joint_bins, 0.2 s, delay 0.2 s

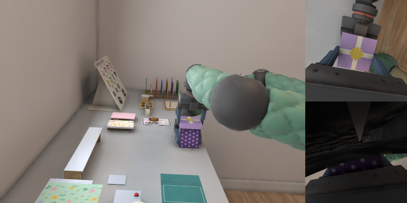R joints 97 59 -111 103 -12 56 -97, 718 -191 26, -21 93 -31, -98 -22 0, 81. L joints 106 14 -97 96 103 -70 4, 722 -209 106, 6 -26 -96, -98 -22 0, 85. Torso joints 477. Base. Camera 660 925 490, 19 -95 -27, -98 -21 6

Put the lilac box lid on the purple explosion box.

128 128 128 128 128 128 128 180 127 128 127 129 126 129 129 192 128 128 128 128
